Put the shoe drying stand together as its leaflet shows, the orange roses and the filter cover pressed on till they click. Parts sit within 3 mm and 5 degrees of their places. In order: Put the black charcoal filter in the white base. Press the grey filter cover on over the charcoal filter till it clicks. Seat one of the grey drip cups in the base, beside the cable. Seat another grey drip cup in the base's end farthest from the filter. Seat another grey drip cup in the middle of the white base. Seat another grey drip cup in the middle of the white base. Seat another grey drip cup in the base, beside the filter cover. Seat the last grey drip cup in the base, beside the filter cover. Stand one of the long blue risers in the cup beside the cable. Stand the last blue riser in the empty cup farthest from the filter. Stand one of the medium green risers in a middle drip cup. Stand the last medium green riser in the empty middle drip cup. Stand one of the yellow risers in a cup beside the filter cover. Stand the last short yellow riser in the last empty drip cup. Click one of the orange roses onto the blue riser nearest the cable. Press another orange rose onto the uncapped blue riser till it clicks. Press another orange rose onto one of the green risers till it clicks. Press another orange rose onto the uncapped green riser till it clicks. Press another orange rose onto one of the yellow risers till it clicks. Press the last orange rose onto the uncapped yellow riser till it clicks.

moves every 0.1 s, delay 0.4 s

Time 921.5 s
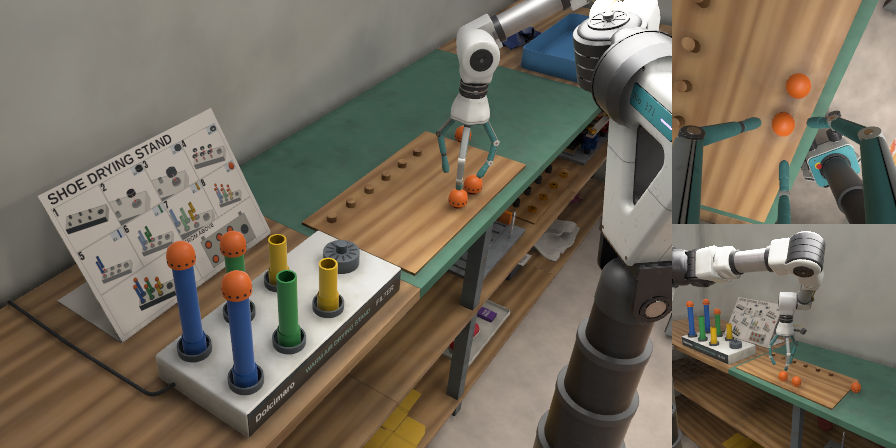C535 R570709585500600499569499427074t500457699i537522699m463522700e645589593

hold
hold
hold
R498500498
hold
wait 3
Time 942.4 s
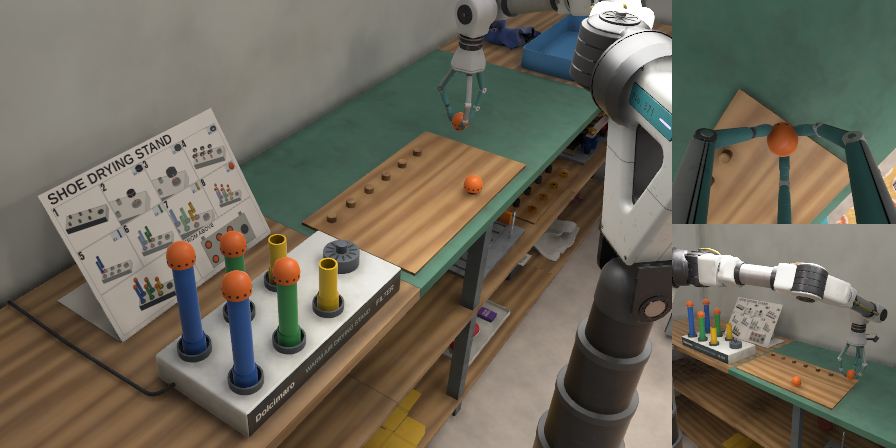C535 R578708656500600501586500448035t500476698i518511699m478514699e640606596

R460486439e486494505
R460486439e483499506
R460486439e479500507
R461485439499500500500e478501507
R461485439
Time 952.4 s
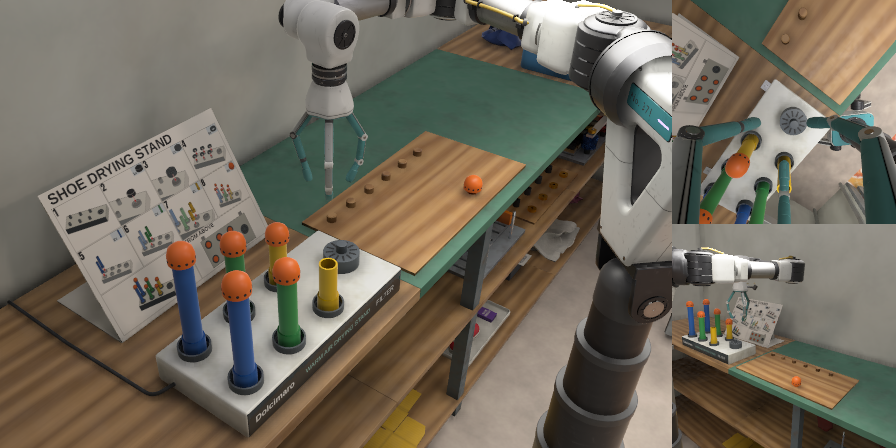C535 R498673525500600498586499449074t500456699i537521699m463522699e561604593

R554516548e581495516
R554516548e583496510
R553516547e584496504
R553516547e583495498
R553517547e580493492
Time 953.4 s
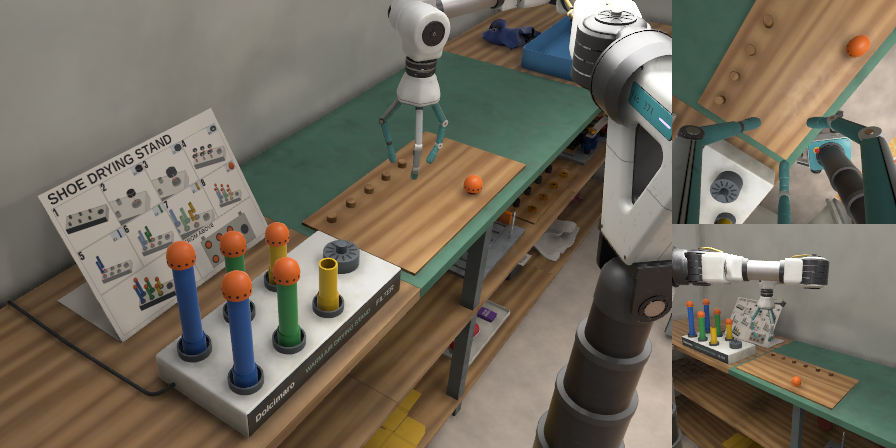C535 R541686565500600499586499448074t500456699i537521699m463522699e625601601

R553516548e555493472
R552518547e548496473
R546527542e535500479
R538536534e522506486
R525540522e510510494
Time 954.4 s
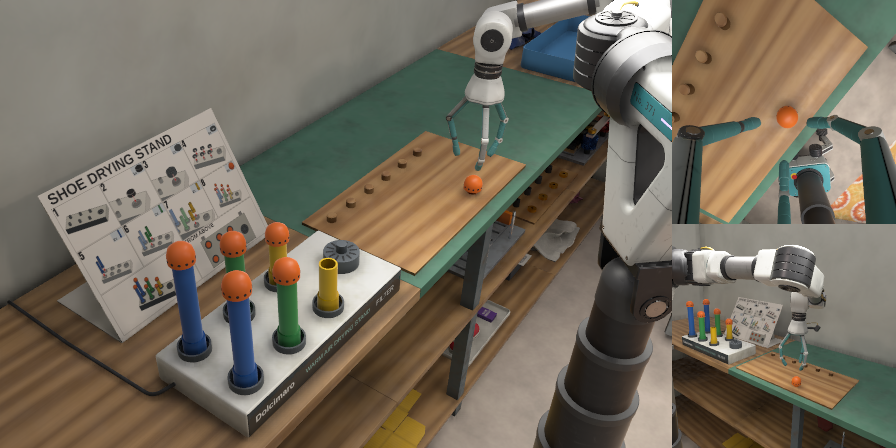C535 R580705599500600499585500448074t500456699i537521699m463522699e662599584

hold
hold
hold
hold
R498500499
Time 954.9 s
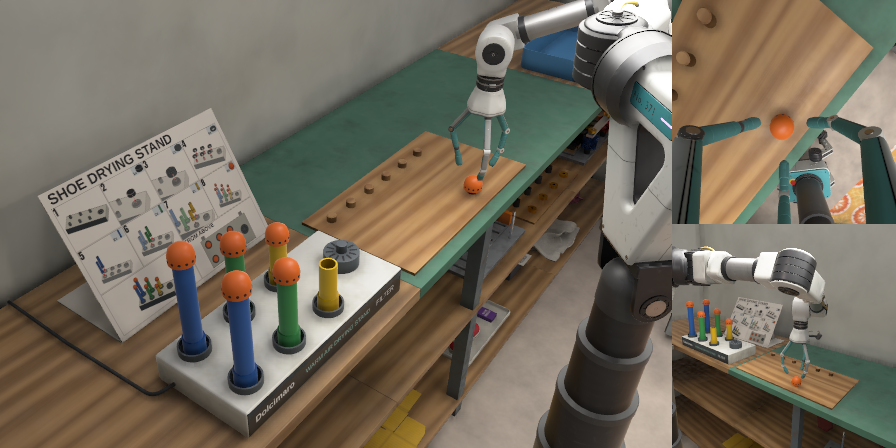C535 R581710600500600500585500448074t500456699i537521699m463522699e661600584

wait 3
R499501498
hold
hold
R498508499t500505500i496498500m504497500
R498516499501499500500
R498524499t500505500i496498500e491512506
R499527498t500504500i496498500m504498500
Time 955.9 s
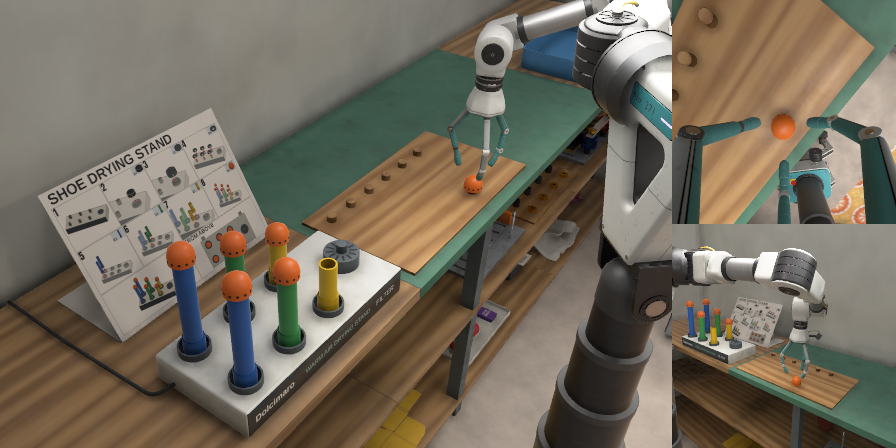C535 R581710600500600500585500448074t500456699i537521699m463522699e661600585

R499525499t500505500i496498500m504498500
R500521499i496498500m504498500
R499513499t500504500i496498500m504498500
Rt500504500i496498500m504498500
Rt500504500i496498500m504498500
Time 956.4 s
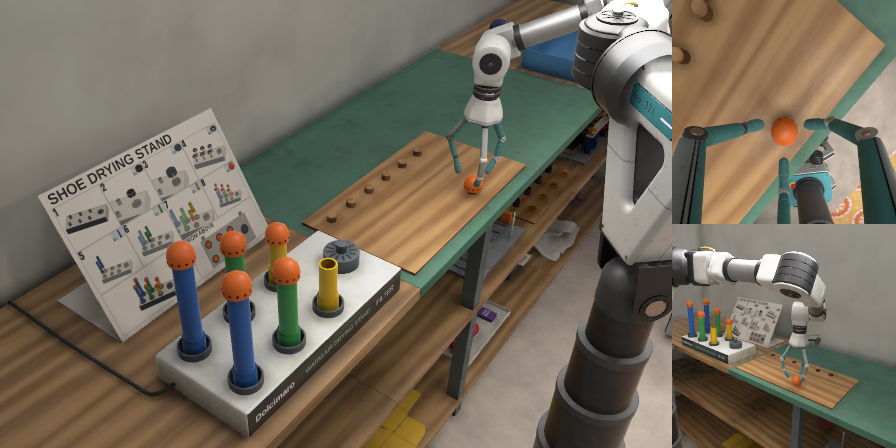C535 R580717600500600500586500448061t500463699i532519699m468518699e658603587

R500501499t500504500i496497500m504498500
Rt500504500i496497500m504498500
Rt500504500i496498500m504498500
Rt500504500i496498500m504498500
Rt500504500i496498500m504497500
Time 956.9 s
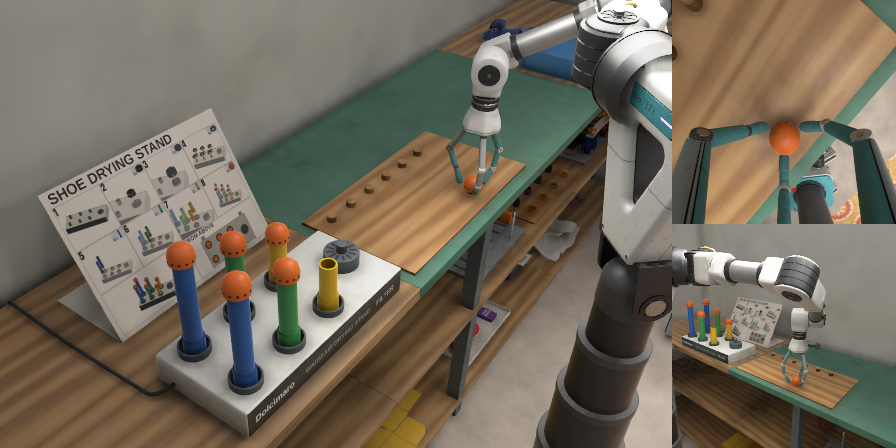C535 R580721600500600500586500448048t500470699i526516699m474515699e657604587

Rt500499500i501500500m499500500
Rt500506498i491495497m509495497
Rt500514496i482490494m518490494
Rt500520494i475486491m525486491
hold
Rt500517495
hold
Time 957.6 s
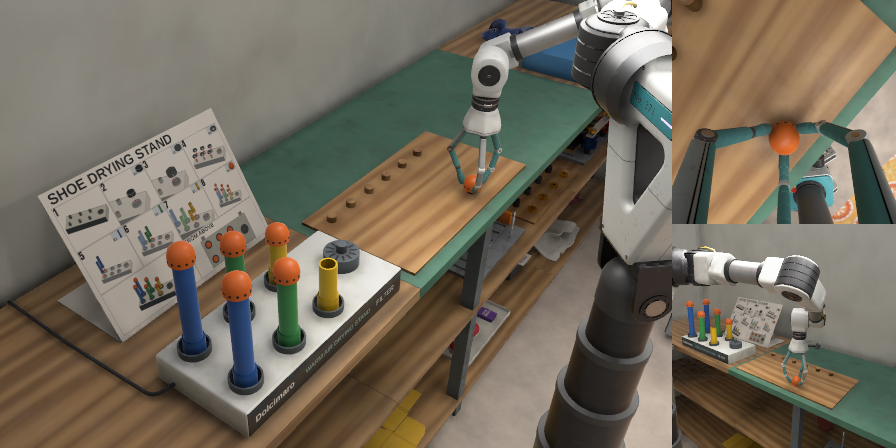C535 R580721600500600500586500448037t500476699i522512699m478512699e657604587

hold
R500488498
R499475497e506493496
R493463490e506491496
R486459480
R476464466
R468471455499500499500e476497514
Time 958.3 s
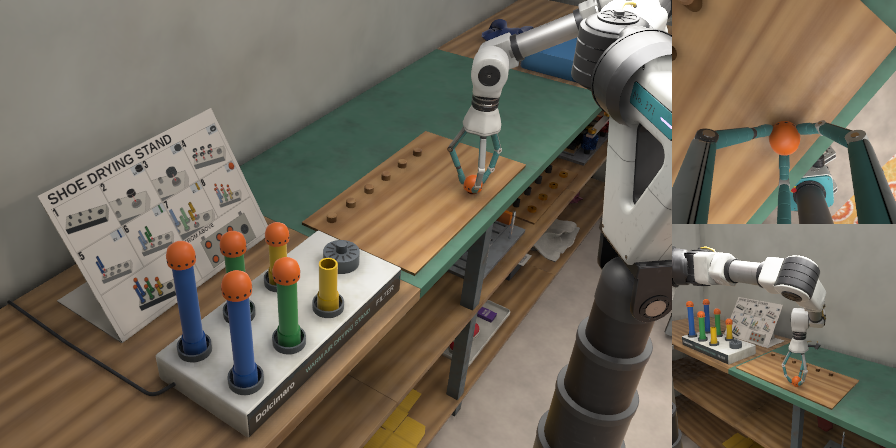C535 R580720600500600500586500448035t500477698i521513699m479512699e658603587

R462478447e468503519
R460481445e459505522
R460482444e455508522
R460481443
R460482443
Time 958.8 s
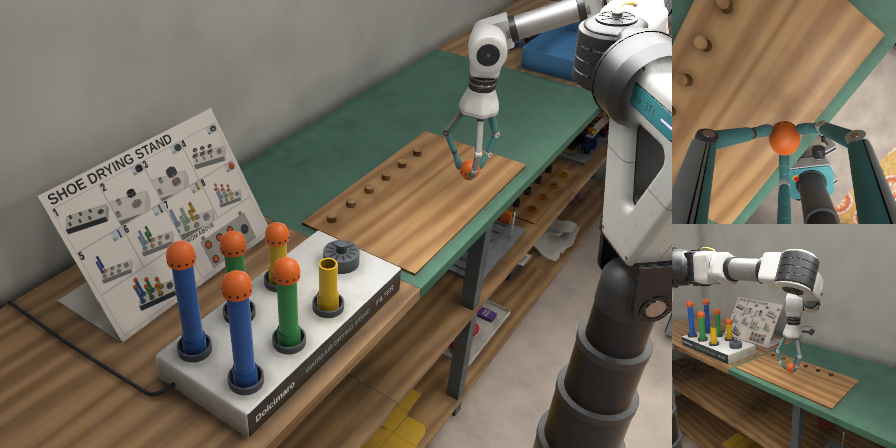C535 R572705589500600500586500448035t500477698i521512699m479512699e654600589

R460482443
R460482443499499500500
R461482443
R461482443
R461482444
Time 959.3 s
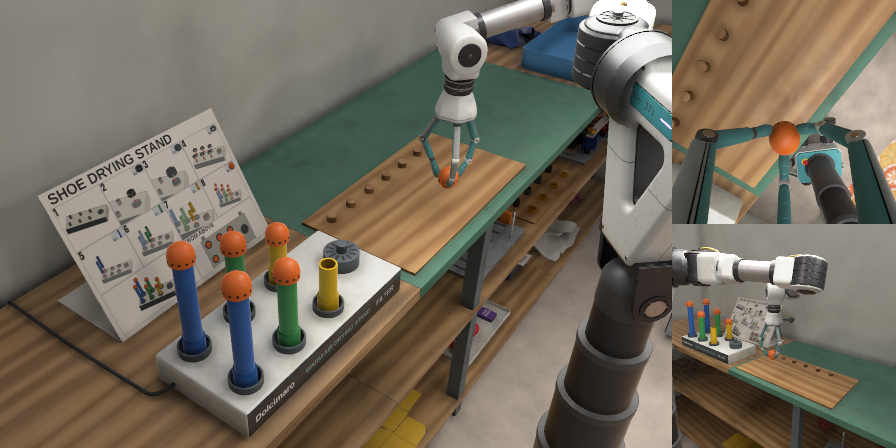C535 R555697567501600500586500448035t500477698i521512699m479512699e632602599

R461482444499500500500
R461482444
R461482444
R462482443
R462482443e424494476
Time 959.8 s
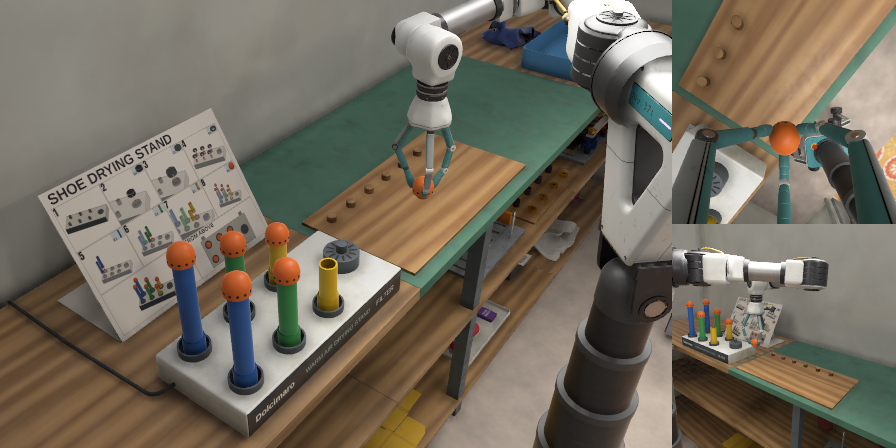C535 R539690544501600499586499449035t500477698i521512699m479512699e600604603

R462482443499500500500
R462481444
R462481444
R462481444
R462482443
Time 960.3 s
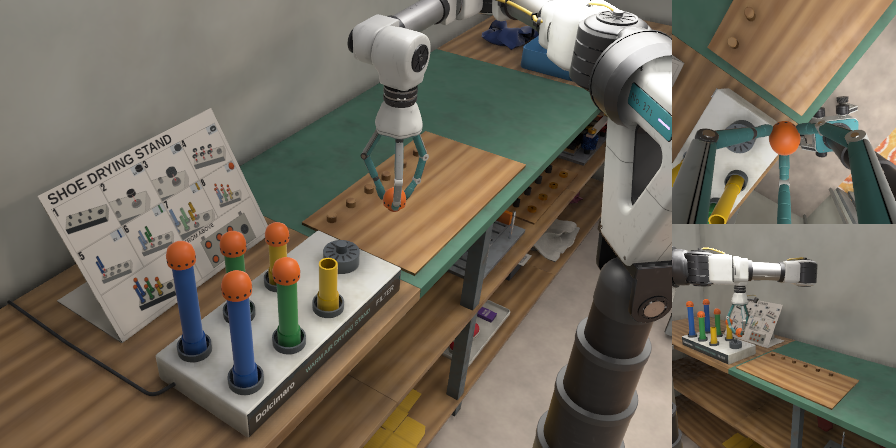C535 R522682522501600499586498449035t500477698i521512699m479512699e566603595

R462483444499499500500
R464486445e455491455
R468498452
R475511461
R484523475
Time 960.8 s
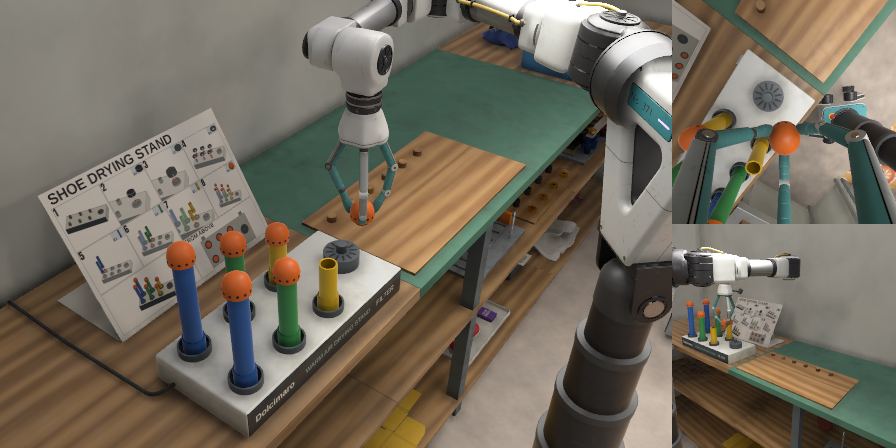C535 R505674500502600498586498449035t500477698i521512699m479512699e540600578

R492527487
R498521495
hold
hold
hold
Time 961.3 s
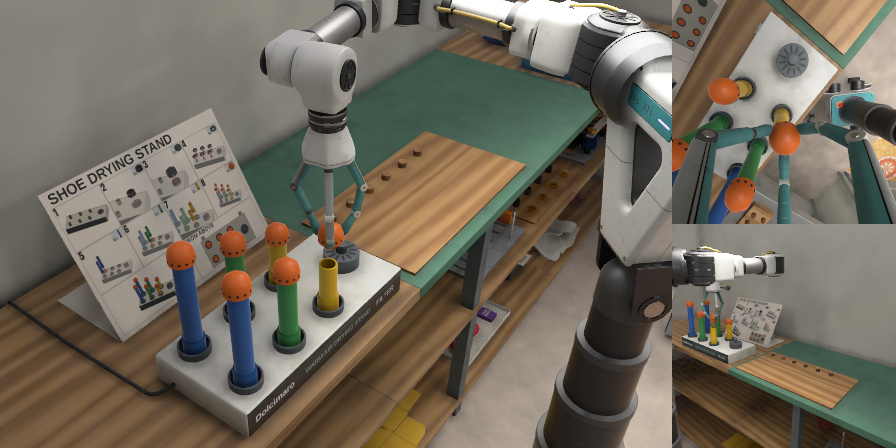C535 R493676483502600498586497450035t500477698i521512699m479512699e528600565

hold
R501501499
hold
R503501499
hold
R503501500
hold
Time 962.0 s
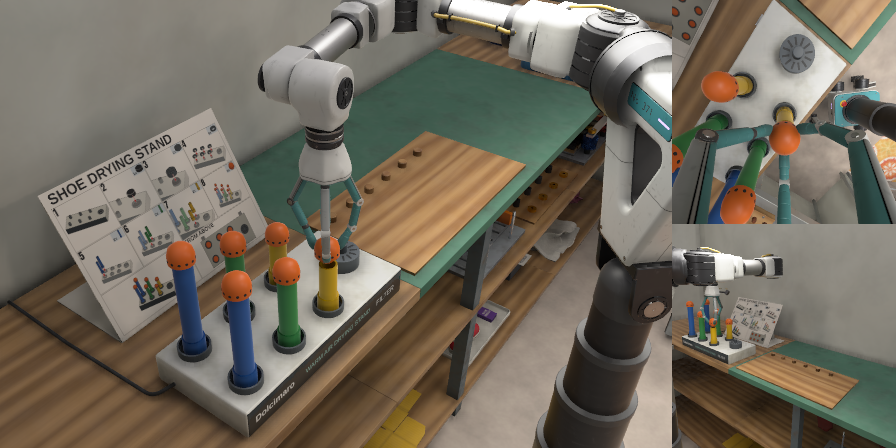C535 R492680483502600497586497450035t500477698i521512699m479512699e528602565

hold
hold
Rt500519494i472484489m528485489
R502501498501500501500t500530489i459476480m541477480
R502503498501500503500t500532488i457475478m543476479
R502505498i456475478
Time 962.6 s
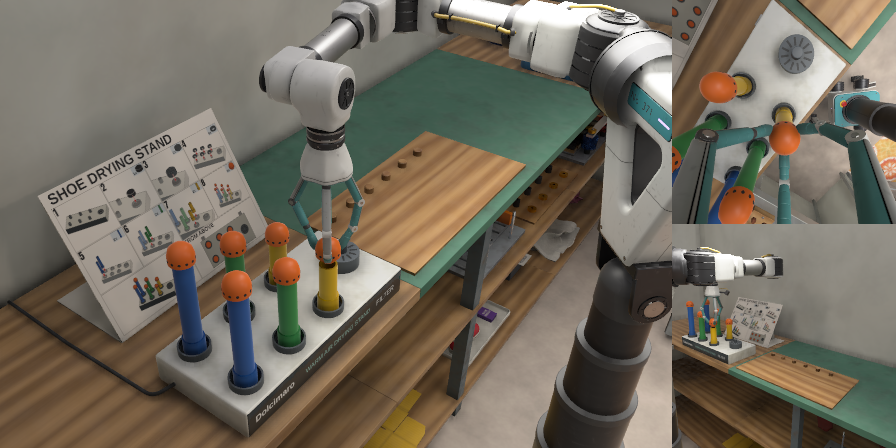C535 R493681483502600497586497450035t500477698i521512699m479512699e528602565

R502506498
R502507499
R502508499
R501508499
R501508499
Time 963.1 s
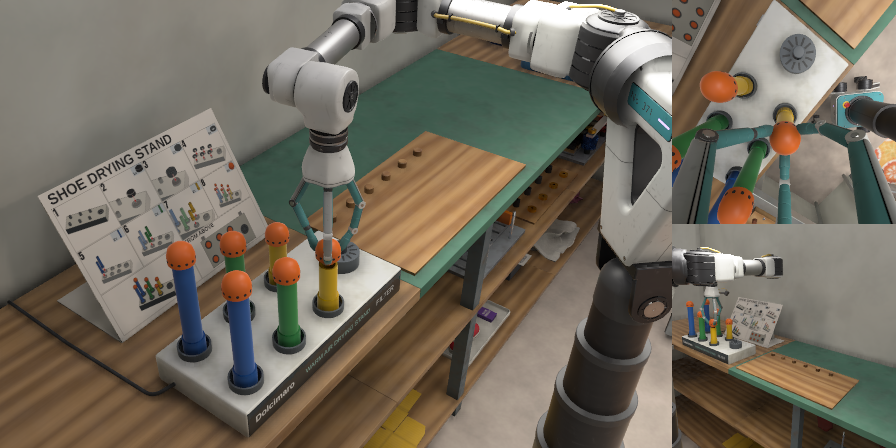C535 R493682483499600498586500450034t500478698i521512699m480513699e528602565

R501508499
R501508499
R501508499
R502508499
R502510499
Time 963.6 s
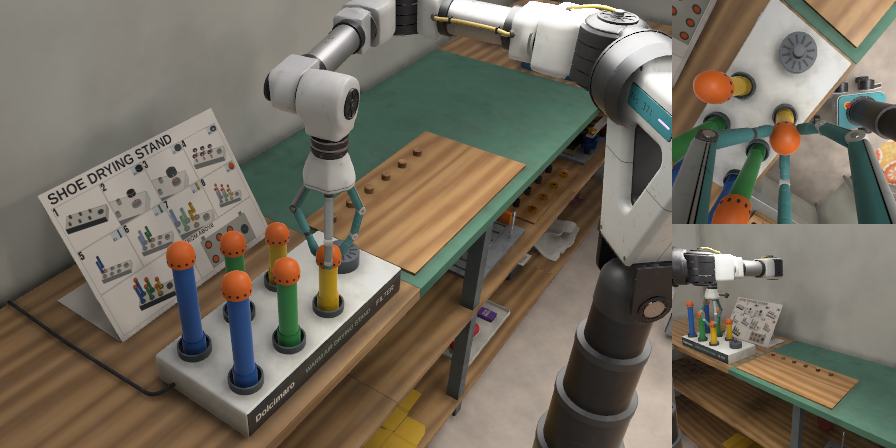C535 R493685483499600498586500450034t500478698i521512699m480513699e528603565

R501512499
R501513499
R501515499t500532487i457475479m542475479
R501501499
hold
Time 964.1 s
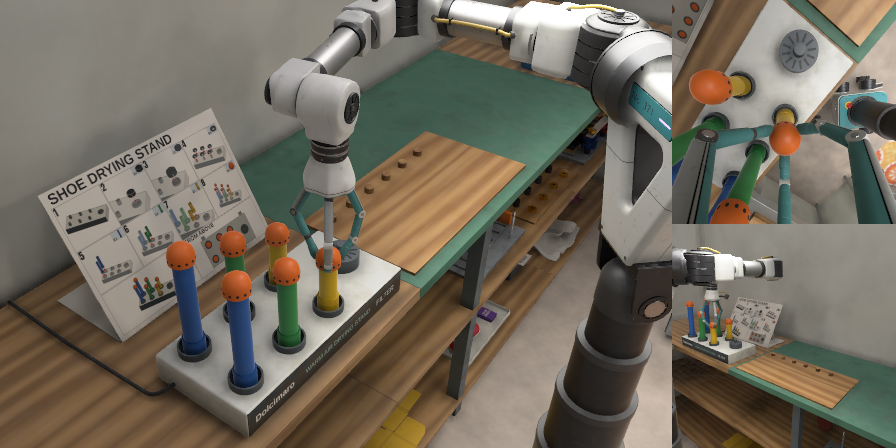C535 R493686483499600498586500449034t500478698i521512698m480513699e527604565

hold
hold
hold
hold
R502502499t500518494i475486491m524486491
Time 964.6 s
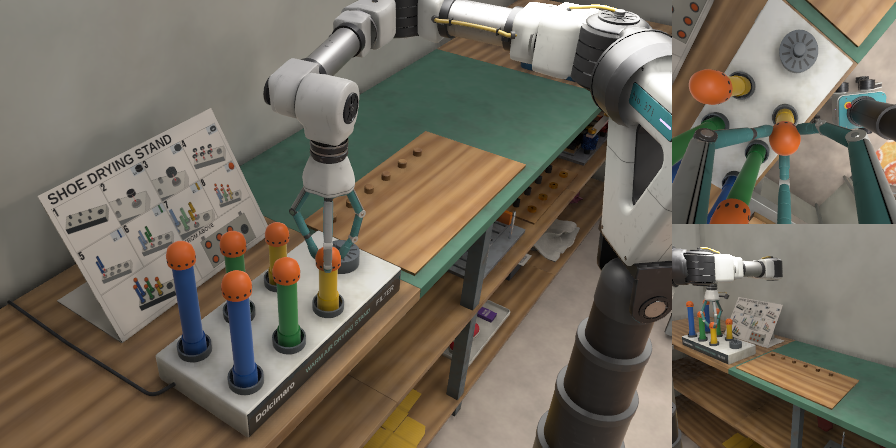C535 R493686483499600498586500450034t500478697i521512698m480512698e527604565

Rt500502500i497499500m502499500
Rt500499500i501500500m499500500
Rt500499500i501501500m499501500
Rt500499500i501501500m499501500
Rt500498500i501501500m498501500
Rt500492500i506504500m492504500
Rt500489501i507504500
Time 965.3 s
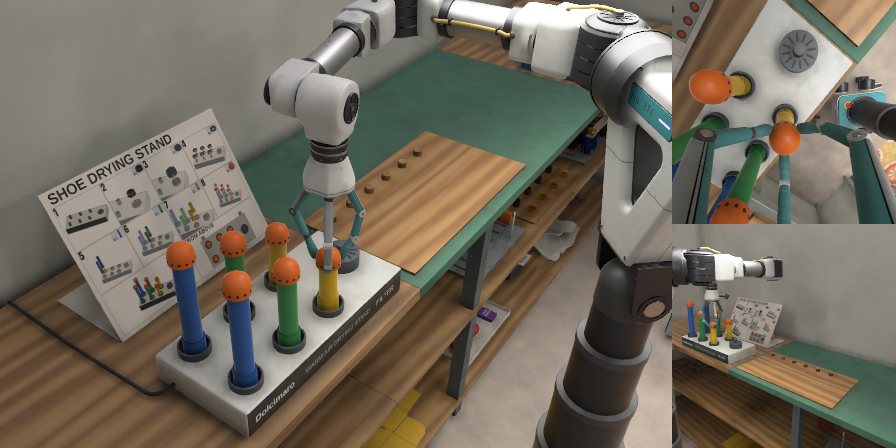C535 R493686483499600498586500450039t500475698i524513699m478513699e527604565

Rt500493502i505503501
hold
hold
hold
Rm500500501
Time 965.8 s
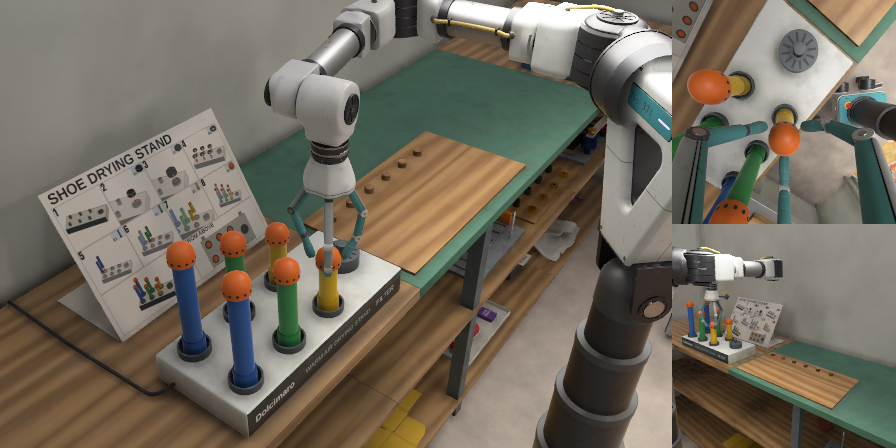C535 R493686483499600498586500450057t500464699i530517699m470517699e528604565

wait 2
R501490500t500495500i504502500m496502500
R502478499t500489500i509505500m491505500
R505463499i509505500m491505500
R511456497
R522457495
R536464493
R546473491e506485507
